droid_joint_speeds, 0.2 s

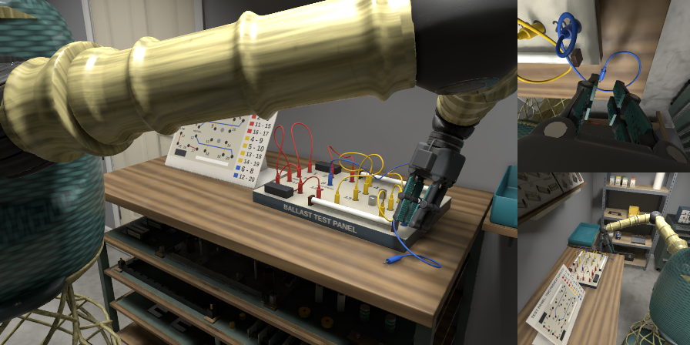R joints 111 52 54 91 -62 -93 -146, 700 -389 95, -44 2 -90, -6 -100 0, 26. Torso joints 638. Base. Camera 55 -824 441, 51 79 -33, 84 -55 -2

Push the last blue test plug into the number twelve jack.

[-0.01, 0.06, -0.04, 0.13, -0.04, 0.09, 0.06, 0.77, 0.000, 0.000, 0.000, 0.00]
